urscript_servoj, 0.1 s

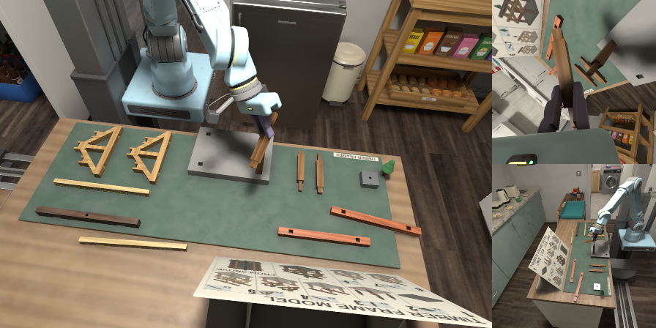R joints 77 16 28 109 -3 25 -108, 402 -415 196, 46 -35 -81, -59 57 -58, 17. Torso joints 477. Camera 396 -907 727, -3 60 -80, 99 11 4
servoj([1.3408, 0.2824, 0.4871, 1.9062, -0.0577, 0.4435, -1.8916])
rq_move(196)
set_torso([0.477])

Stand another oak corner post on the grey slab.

servoj([1.5530, 0.2868, 0.6352, 1.9115, 0.1494, 0.4733, -2.0330])
rq_move(255)
